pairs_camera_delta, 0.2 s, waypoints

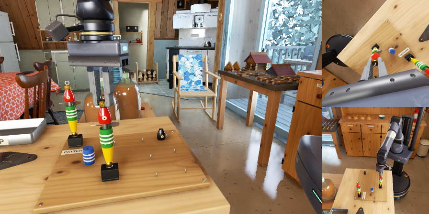R -123 -15 440, 1 95 31, -97 -7 24, 17. Camera 320, 0 -95 -31

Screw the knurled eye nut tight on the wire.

position x=+0 y=+1 z=+0 rotation rx=+0.1 ry=+26.1 rz=+8.5 grip=-17
